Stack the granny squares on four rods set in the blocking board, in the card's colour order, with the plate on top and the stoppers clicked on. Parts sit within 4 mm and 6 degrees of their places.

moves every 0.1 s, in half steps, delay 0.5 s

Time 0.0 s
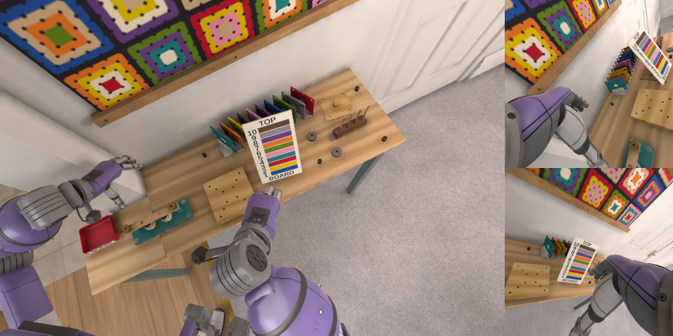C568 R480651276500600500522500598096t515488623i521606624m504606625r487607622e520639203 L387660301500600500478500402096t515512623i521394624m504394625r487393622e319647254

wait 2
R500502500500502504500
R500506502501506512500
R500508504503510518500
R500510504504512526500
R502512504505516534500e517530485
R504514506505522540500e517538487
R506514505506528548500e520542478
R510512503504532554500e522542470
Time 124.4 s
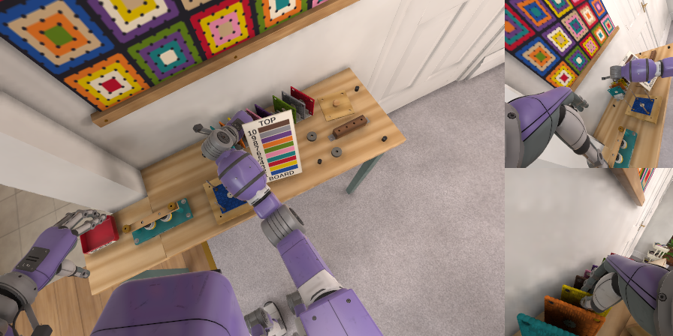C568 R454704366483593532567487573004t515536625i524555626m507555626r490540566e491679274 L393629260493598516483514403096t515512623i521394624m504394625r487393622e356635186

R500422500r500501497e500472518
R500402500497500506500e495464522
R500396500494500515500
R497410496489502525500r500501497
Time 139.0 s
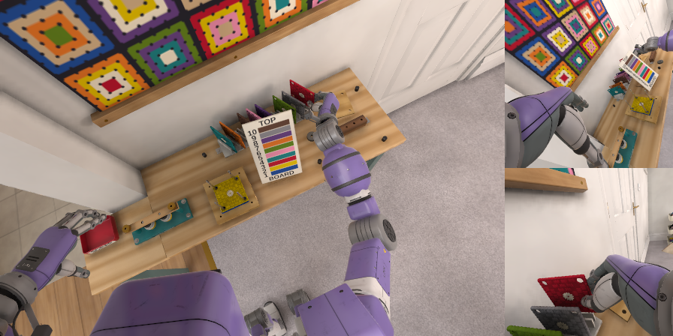C568 R518700386452564560571488569002t515537624i525554625m506555625r490541559e550684270 L393629260493598516483514403096t515512623i521394624m504394625r487393622e356634186

R467454489517486466500
R465456487515486466500
R466456485514486468500
R464458485514486468500
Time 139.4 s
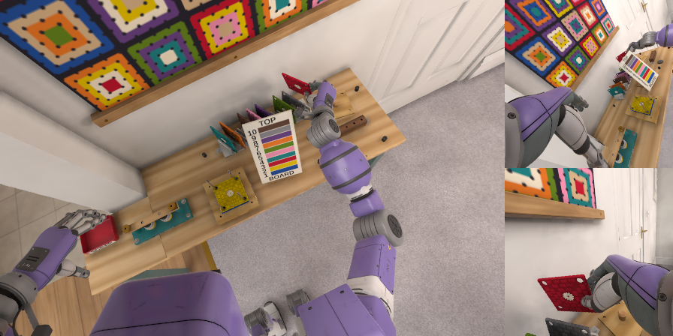C568 R514687385462568563560466572002t515537624i525554625m506555625r490542556e551681271 L393629260493598516483514403096t515512623i521394624m504394625r487393622e356634185

R463462487514488468500e507484511
R463462487514488468500
R462464485517486466500
R462468481517488466500
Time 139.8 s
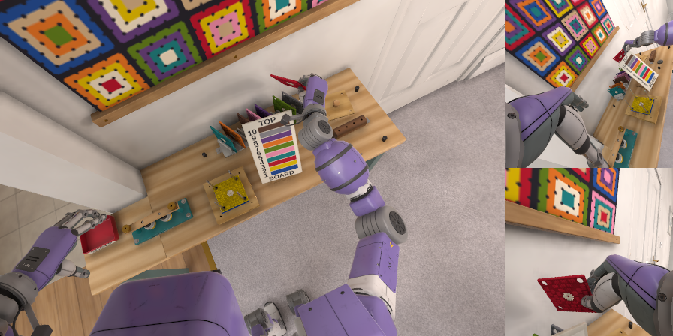C568 R507676382474568568539443572002t515537624i525554625m506555625r490542556e552678273 L393629260492598516483514403096t515512623i521394624m504394625r487393622e356634185

R461472479517488466500
R461476477516488468500
R459478474518488468500
R461480475518488468500
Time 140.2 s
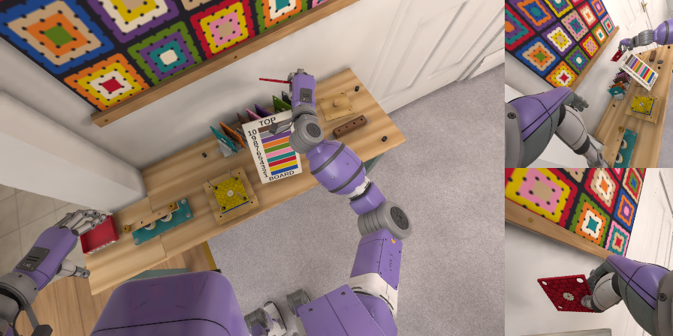C568 R499668380484566574516428567002t515537624i525554625m506555625r490542556e553675275 L393629260493598516483514403096t515512623i521394624m504394625r487393622e356635186

R461484473518488468500e508490503
R462486471518488468500
R464488469518488468500
R464490469518488468500
